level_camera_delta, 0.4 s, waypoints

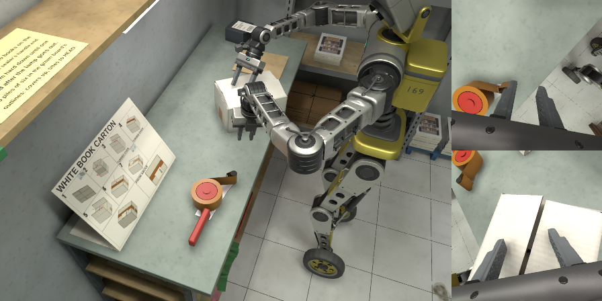R 60 921 1161, -37 79 -49, -72 8 68, 65. L 67 909 870, -10 99 7, 99 9 10, 31. Base. Camera 1082, 0 75 66, 100 0 0

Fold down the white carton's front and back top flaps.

R474515496511487504495 L444523400468515500511 B500500500
